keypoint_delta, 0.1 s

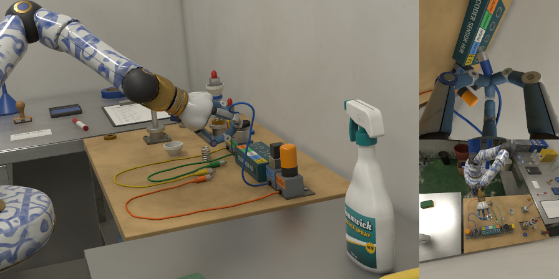R 26 407 1486, 79 53 31, 53 -84 10, 0, tips 0 -7 130, 11 5 132, -3 3 129. Base. Camera 535, -3 28 96, 100 9 0

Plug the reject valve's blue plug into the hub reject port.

R510506509512490493510475508t500514489i476487479m516490482
